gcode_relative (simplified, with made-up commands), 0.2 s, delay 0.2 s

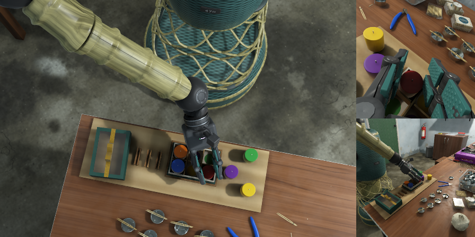R 671 64 75, 72 34 -61, 43 -90 0, 36. Camera 823 3 1236, -24 -4 -97, -16 99 0

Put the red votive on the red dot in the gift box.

G91 G1 X0.0 Y0.0 Z0.0 A0.0 B0.0 C0.0 S50.5
